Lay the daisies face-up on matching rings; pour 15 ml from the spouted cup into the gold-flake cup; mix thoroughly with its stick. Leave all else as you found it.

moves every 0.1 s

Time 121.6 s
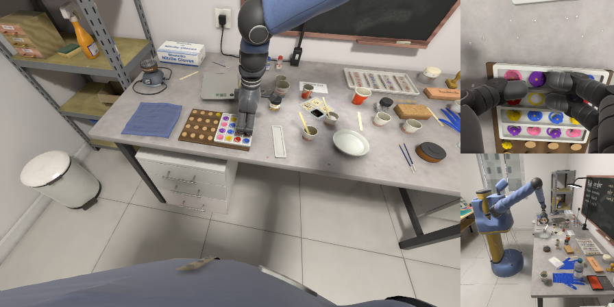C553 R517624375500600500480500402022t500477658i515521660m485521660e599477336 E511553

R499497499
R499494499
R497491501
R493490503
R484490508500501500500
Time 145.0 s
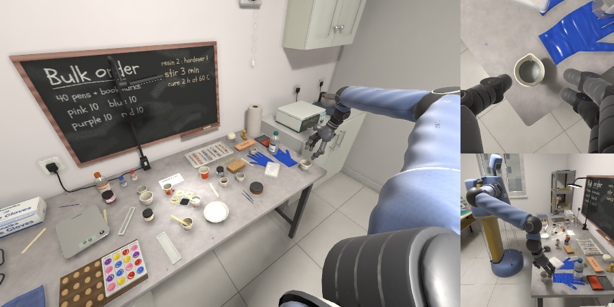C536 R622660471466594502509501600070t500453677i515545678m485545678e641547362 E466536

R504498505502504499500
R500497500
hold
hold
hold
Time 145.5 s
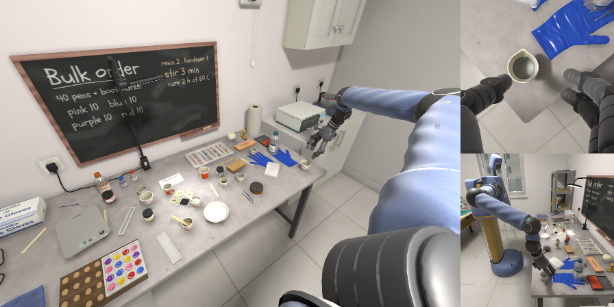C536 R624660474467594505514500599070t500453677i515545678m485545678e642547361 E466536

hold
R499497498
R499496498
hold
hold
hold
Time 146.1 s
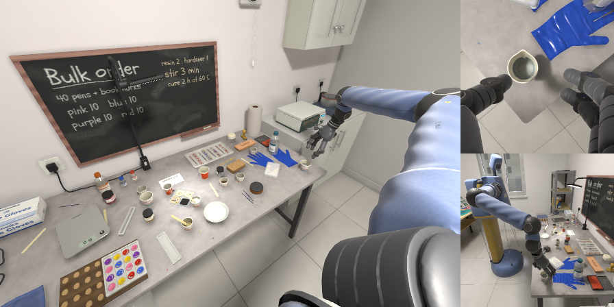C536 R624659474467594505514500599070t500453677i515545678m485545678e642547361 E466536

R499502495e496506504
R498507491500499500500e499509502
R497514486500498501500e502512499
R495518483500498501500e505513497
R495519485e503512498
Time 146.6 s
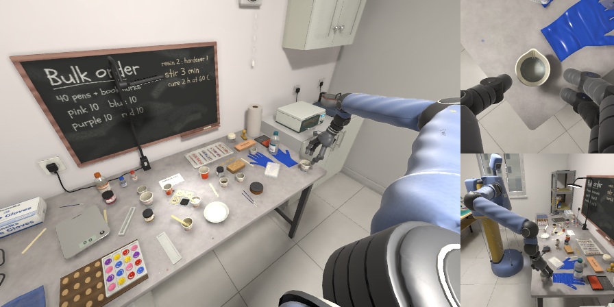C536 R622667468466594504511500599070t500453677i515545678m485545678e645552358 E466536

R494517490500499500500e498509503
R494516495
R494514498
R494513499
R495512498
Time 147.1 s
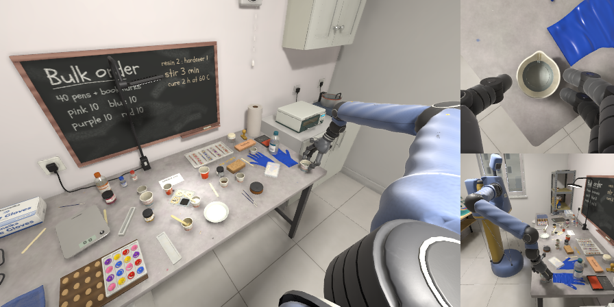C536 R620676467466594503511500599070t500453677i515545678m485545678e645555358 E466536

R494512499
R494512499
R495510499
R496508498
R497503498
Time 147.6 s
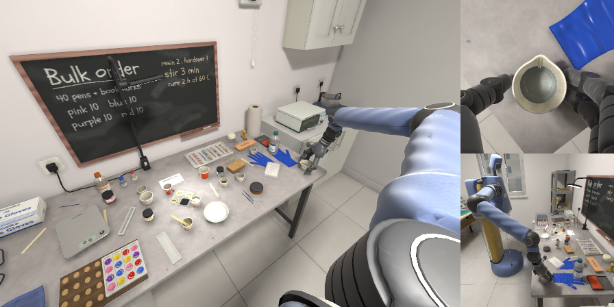C536 R617683467466594503511500599070t500453677i515545678m485545678e643557360 E466536

hold
hold
Rt500504500i500496500m500496500
Rt500512500i500488500m500488500
Rt500512500i500488500m500488500
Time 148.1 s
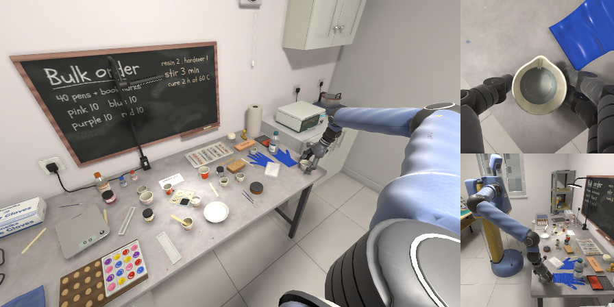C536 R617683467466594504511500599056t500460677i515539678m485539678e643557360 E466536

Rt500512500i500488500m500488500
Rt500503499i500498499m500497499
Rt500502499i500499499m500498499
hold
Rt500504500i500497500m500497500
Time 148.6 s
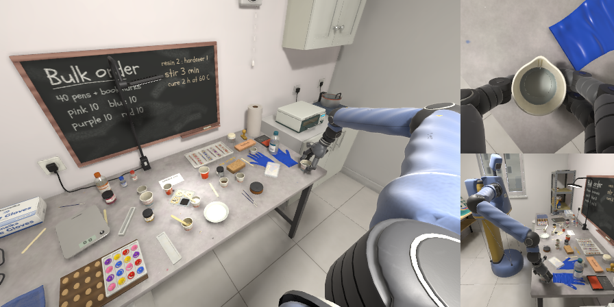C536 R617683467466594504511500599046t500465676i515533677m485533678e643557360 E466536

hold
Rt500503500
hold
R500494499
R500489499
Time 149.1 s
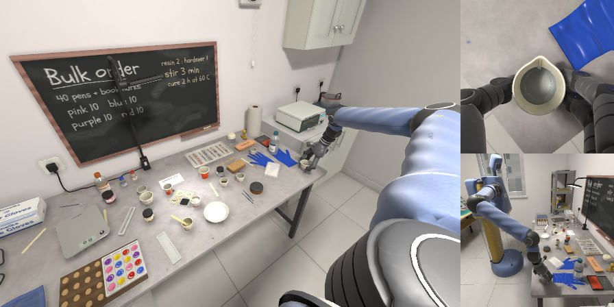C536 R617682467466594504511500599044t500466677i515533678m485533678e643557360 E466536

R500481498
R500473498
R499464498
R496458497500499500500
R487457492500496500500
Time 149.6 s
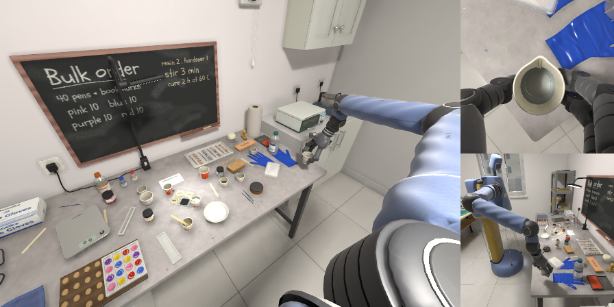C536 R616665466466594504510499600043t500466677i515532678m485532678e647554356 E466536

R475460487499493500500
R464472481499490500500
R456486478499488500500
R452494477499487500500e493496507
R452498477499487500500e492495509
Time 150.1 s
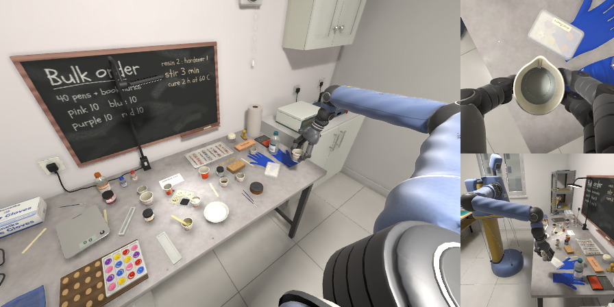C536 R594655456467594497489499599043t500467677i515532678m485532678e649553354 E466536

R452498477499487501500e491495510
R452499476499486501500
R452498476500486500500t500503499i500498500m500498499
R451498475500487500500
R453498476499487501500
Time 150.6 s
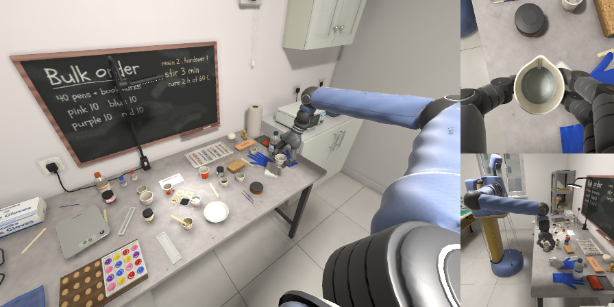C536 R567655443469594488464500593042t500467676i515532678m485532678e645551358 E466536

R453499476499487501500m500498500
R452498477500487501500e483492516
R452498476500487500500
R452498477500487500500
R453499477499487501500
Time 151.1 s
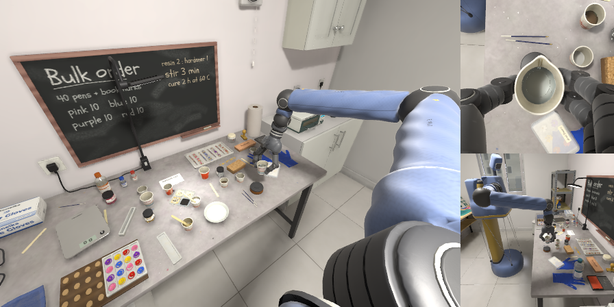C536 R541656431473594481442500581041t500468676i515532678m485531678e636548367 E466536

R452498477499487501500e475493520
R451498476500487501500e473492520
R452497476500487500500e470493521
R452498476500487500500e466493522
R452499476500487500500e466493521
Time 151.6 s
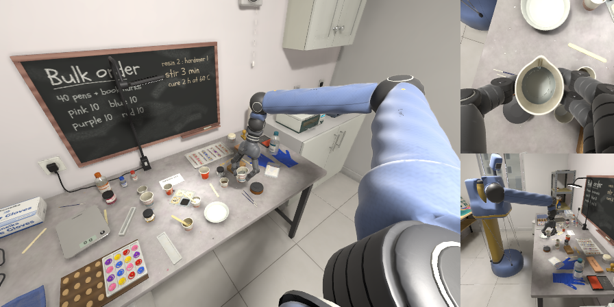C536 R515656418479594474423500564041t500468676i515532678m485531678e620544378 E466536

R452498477500488501500e463495520
R452498476499487501500e461495520
R452498476499487501500
R452498476500487500500
R452498476500488500500i500498500
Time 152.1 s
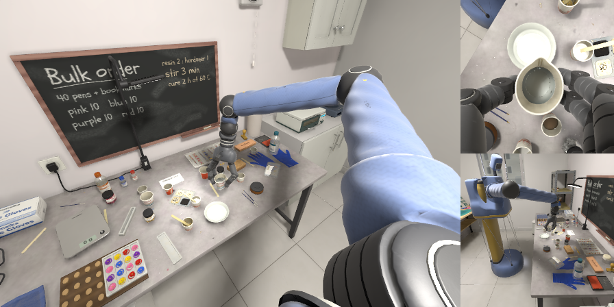C536 R489655406486594469410501543041t500468676i515532678m485531678e598540390 E466536

R453498476500488501500e455495515
R453499476500488501500
R457503478500490500500i500498499
R462509481500493500500
R471512485m500498500e473507507
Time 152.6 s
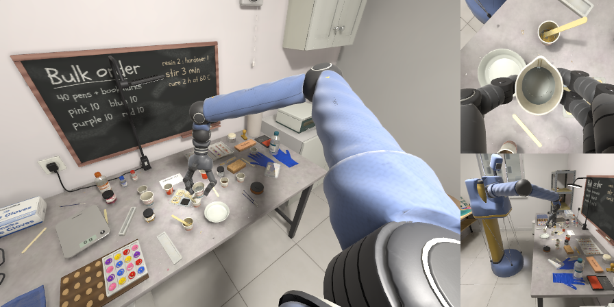C536 R466659395492594467403501526040t500468676i515531678m485531678e573539397 E466536

R479511489500499501500e480505504
R487508492e489506503
R492505495
hold
hold
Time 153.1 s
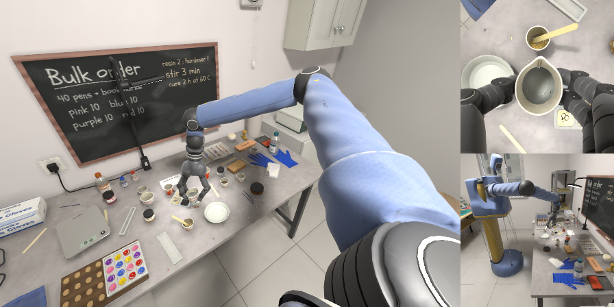C536 R460663392491594467403500526040t500468676i515531678m485530678e567542398 E466536

R500498498
R500498498
hold
hold
R500499499
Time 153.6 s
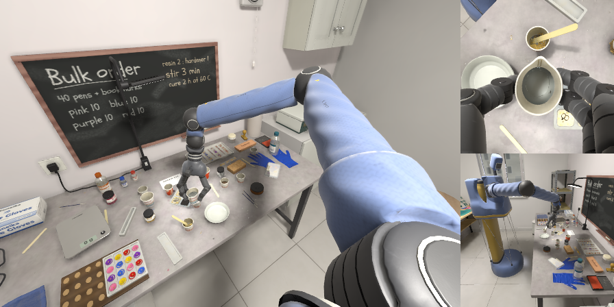C536 R460663392491594467403500526040t500468676i515531678m485530678e567542398 E466536

hold
hold
hold
R500501498502500500500
R500503496504500499500
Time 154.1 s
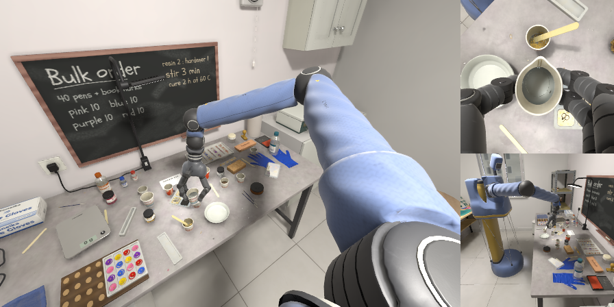C536 R460664392491594468403500526040t500468676i515530678m485530678e567542398 E466536

R499507492507500498500
R498511489510500497500
R499514487512500497500
R499514486513500497500
R499514487513500497500t500502500
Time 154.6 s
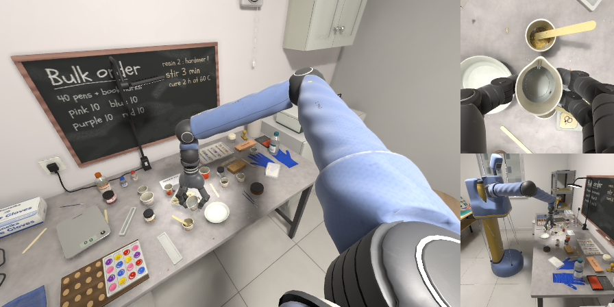C536 R460672387497599488403500526040t500468676i515530678m485530678e562543399 E466536

R498513488513500497500e480500502
R498509490513500497500m500499499e476497501
R498503493513500497500i500498500
R499500495512500497500
R500500496511500497500
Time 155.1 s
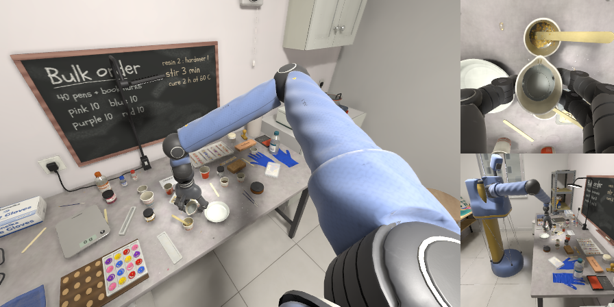C536 R460675384503599512403499526039t500468676i515530678m485530678e550540400 E466536

R499500497508500497500
R499498498505500498500
R500498499503500499500
hold
hold
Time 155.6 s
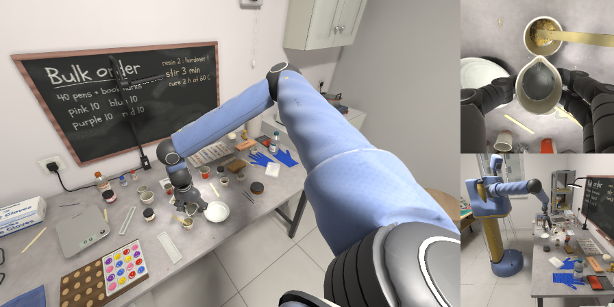C536 R460675384505598519403500526039t500468676i515530678m485530678e544539400 E466536

hold
hold
hold
hold
hold
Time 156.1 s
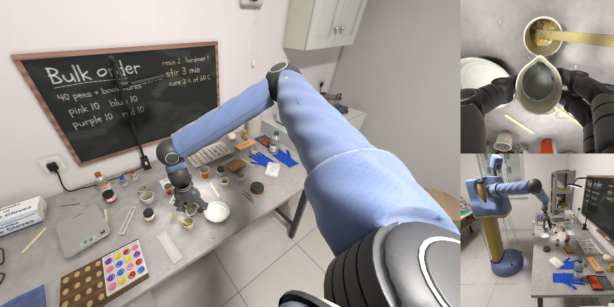C536 R460675384505598519403500526039t500468676i515530678m485530678e544539400 E466536

hold
hold
R499498498501500500500
R499499498
R499499498503500499500
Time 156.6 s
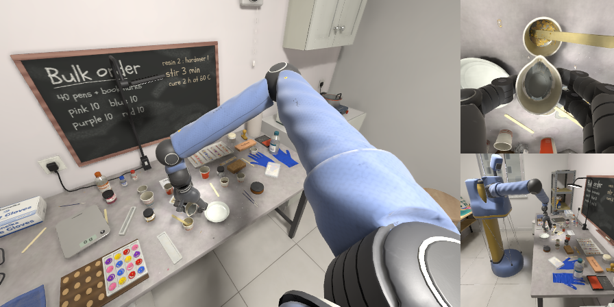C536 R460675384505598520403500526039t500468676i515530678m485530678e543539400 E466536

R499499497505500499500
R498500496506500499500
R499500496506500498500
R499499497507500498500
R498498497507500498500
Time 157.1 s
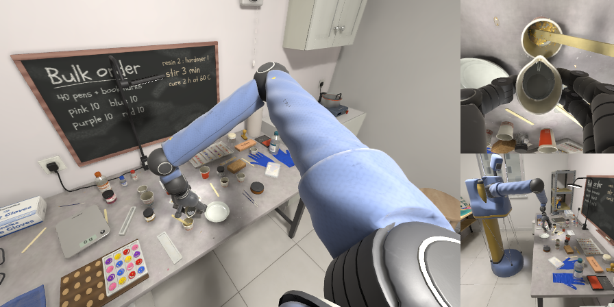C536 R459676383508595530403500526039t500468676i515530678m485530678e534539399 E466536

R499498497507500498500e477493497
R500498497507500498500e473488495
R499497497507500498500e472488494
R499497497507500498500e471489493
R500497498506500498500e474489493
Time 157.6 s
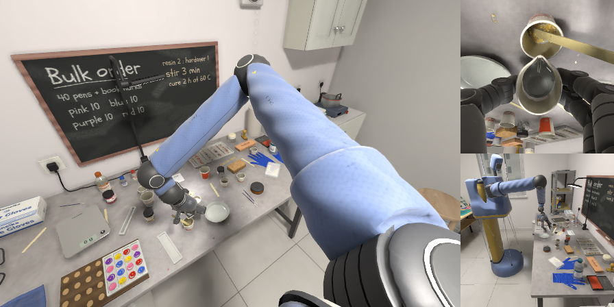C536 R459675383511590542403500526039t500469676i515530678m485530678e519533396 E466536

R500497499505500499500e478490493
R499498498503500499500e483491494
R500498498502500499500e487492495
Re493495497
hold
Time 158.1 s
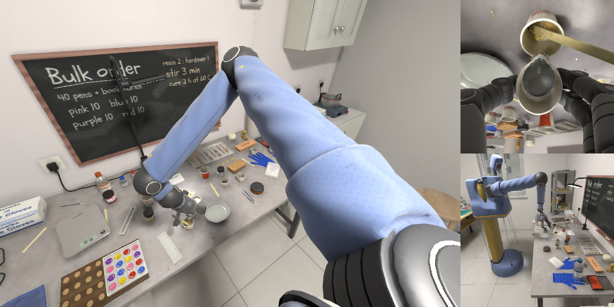C536 R460675383512587547403500526039t500469676i515530678m485530678e510527393 E466536

hold
hold
hold
hold
R499498498501501500500t500502500m500499500
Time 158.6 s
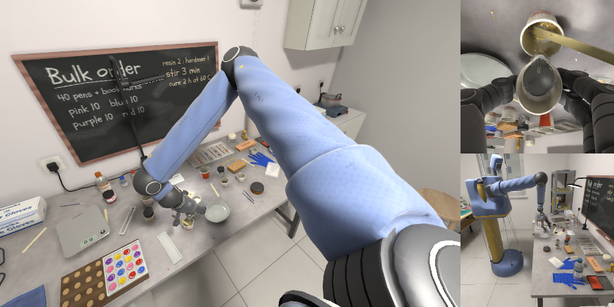C536 R460675383513587547403500526039t500469676i515530678m485530678e509527393 E466536

hold
hold
Rt500502499m500498500
hold
hold
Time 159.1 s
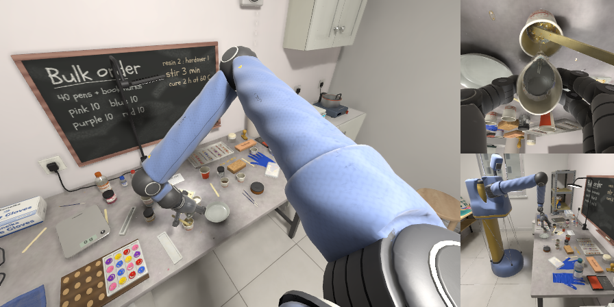C536 R459675383513587547404500527038t500469676i515530678m485529678e508527393 E466536

hold
hold
R500498499501500499500
hold
hold
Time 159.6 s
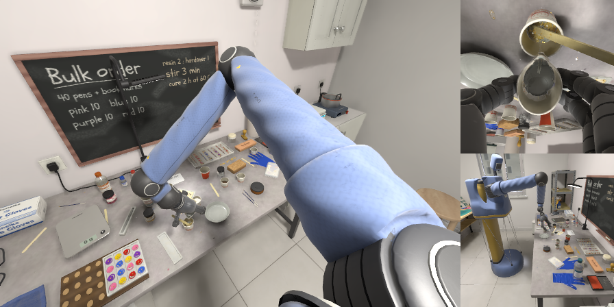C536 R460675383513587548404500527038t500469676i515530678m485529678e507527393 E466536

hold
hold
R499498498501500500500
hold
hold
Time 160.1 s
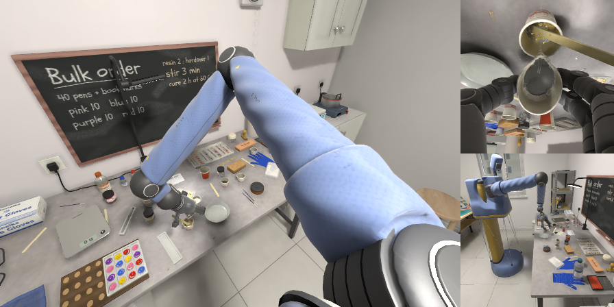C536 R459675383513586549404500527038t500469676i515530678m485529678e507527392 E466536

R500499499
hold
hold
hold
hold
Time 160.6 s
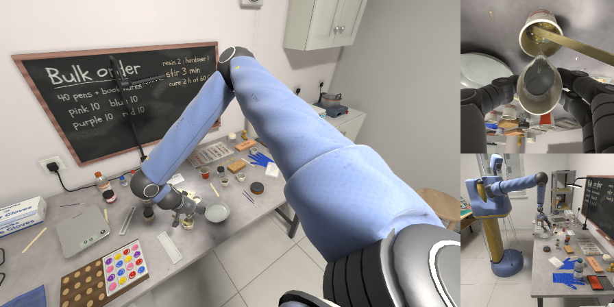C536 R459675383513586549404500527038t500469676i515530678m485529678e507527392 E466536

hold
hold
hold
R500498499501499500500
hold
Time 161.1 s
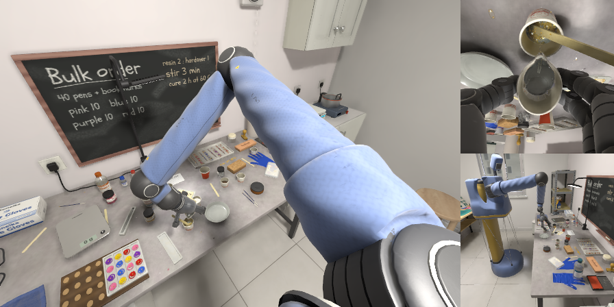C536 R459675383513586549403500526038t500469676i515530678m485529678e506527392 E466536

hold
hold
hold
hold
hold
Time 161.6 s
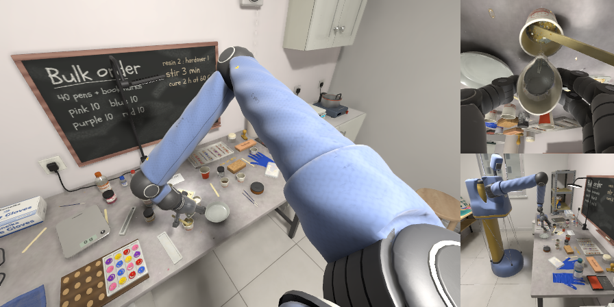C536 R459675383513586549403500526038t500469676i515530678m485529678e506527392 E466536

hold
R500499499498500500500
R500499499496500501500
R500500500493500502500
R501501500490500503500
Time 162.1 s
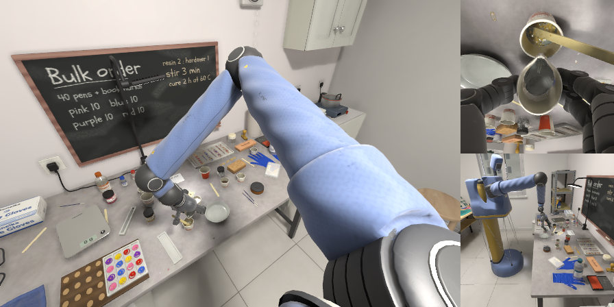C536 R459675383511590542403500526038t500469676i515530678m485529678e513527394 E466536

R501501501488500503500
R500500501488500503500
R499499501489500504500
R500499500489500503500e540513507
R500498499491500502500e534517506
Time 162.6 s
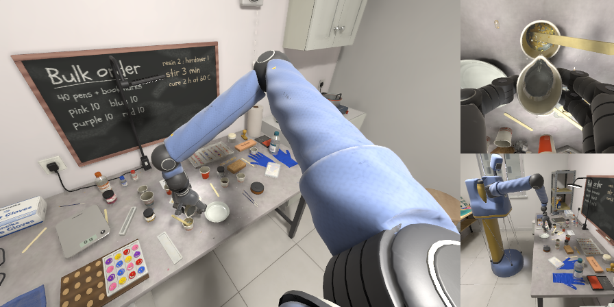C536 R459676383506597522403500526038t500469676i515530678m485529678e533531398 E466536

R501498500495500502500e525516504
R500499499498500501500
hold
R499498498
hold
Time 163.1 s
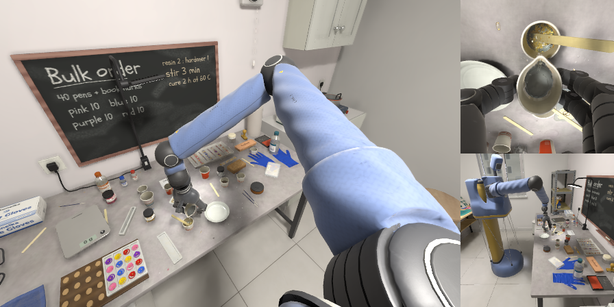C536 R459676383505598519403500526038t500469676i515530678m485529678e539534399 E466536

hold
hold
hold
hold
hold
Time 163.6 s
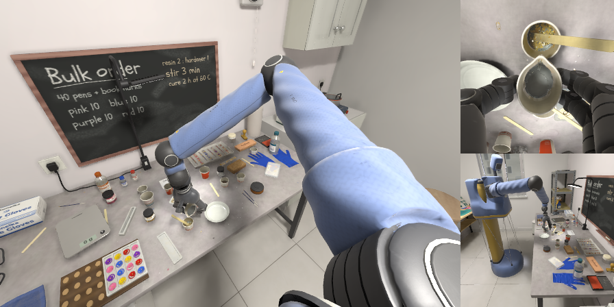C536 R459676383505598519403500526038t500469676i515530678m485529678e539534399 E466536

hold
hold
hold
hold
R500498499502500500500
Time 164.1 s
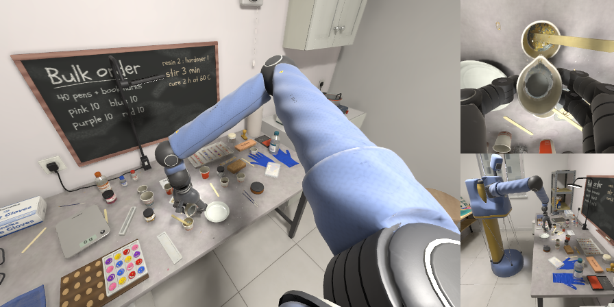C536 R459676383505598519403500526038t500469676i515530678m485529678e539534399 E466536

R500498498503500499500
R499498498505500499500
R499499498506500498500
R500499498507501498500
R499498498508500498500
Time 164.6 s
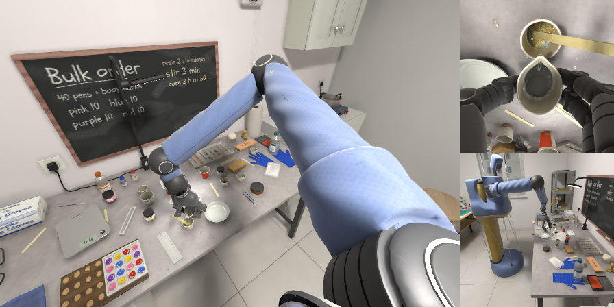C536 R459676383508595529404500526038t500469676i515530678m485529678e532533398 E466536

R500498498507500498500
R500498497507500498500
R500497497508500498500
R499497497508500498500
R499497498507500498500
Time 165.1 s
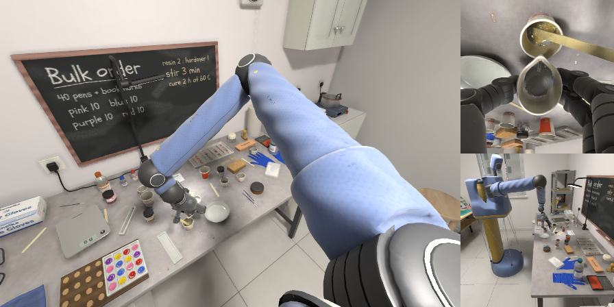C536 R459675383511590542403499526038t500469676i515530678m485529678e520532397 E466536

R499497498506500498500e474495493
R499497498506500498500e475490493
R499497498504500499500e480490493
R500498498502500499500e486491494
Re494494497
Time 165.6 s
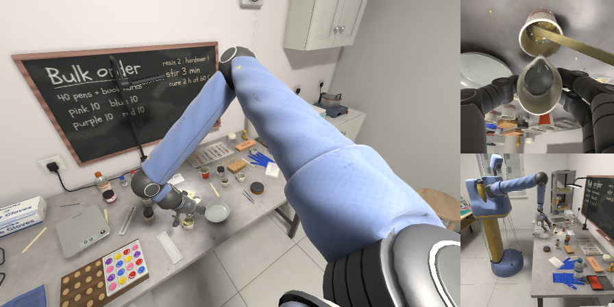C536 R459675383513586549403500526038t500469676i515530678m485529678e508527393 E466536

hold
hold
hold
hold
hold
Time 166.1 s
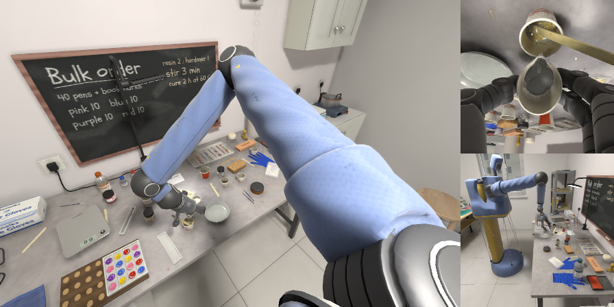C536 R459675383513587548403500526038t500469676i515530678m485529678e507527392 E466536

hold
hold
hold
hold
hold
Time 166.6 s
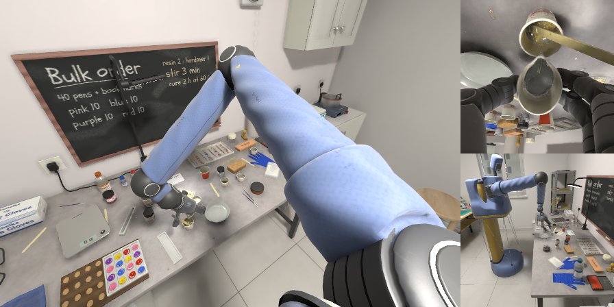C536 R459675383513587548403500526038t500469676i515530678m485529678e507527392 E466536

hold
hold
R500499499499500500500
R500500499497500501500
R500500500493501502500
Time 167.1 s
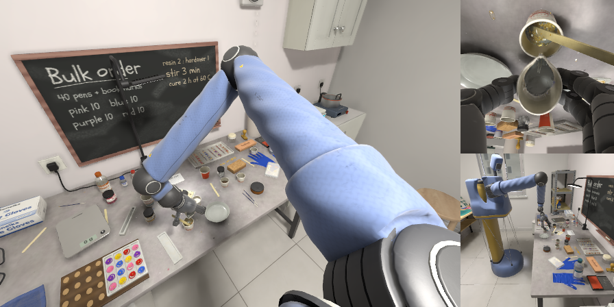C536 R460675383512588545403500526038t500469676i515530678m485529678e509527393 E466536

R501500501490501503500
R501500501489500503500
R500500500488499503500
R499499500488499504500
R500499500489500504500e541514507
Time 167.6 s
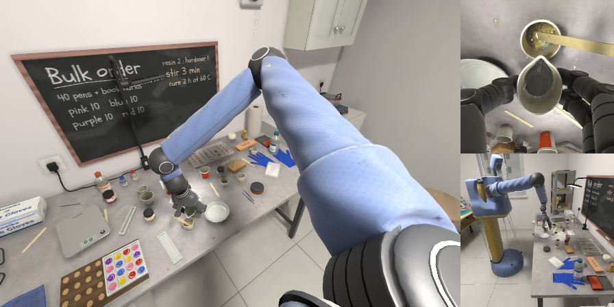C536 R459676383507596525403500526038t500469676i515530678m485529678e529528397 E466536

R500499500492500502500e535519507
R500499500495500501500
R500498499497500501500e513509502
Re508507501
hold
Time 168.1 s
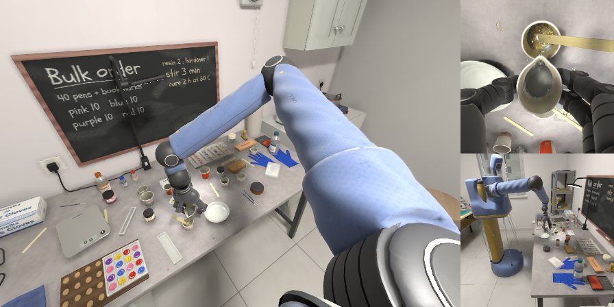C536 R459676383505598518403500526038t500469676i515530678m485529678e539534399 E466536

hold
hold
hold
hold
hold
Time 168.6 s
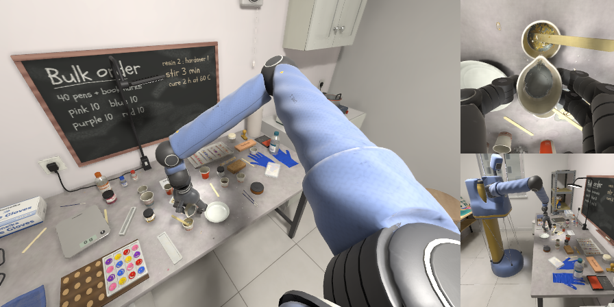C536 R459676383505598518403500526038t500469676i515530678m485529678e540534399 E466536

hold
hold
hold
hold
R499498499499500500500
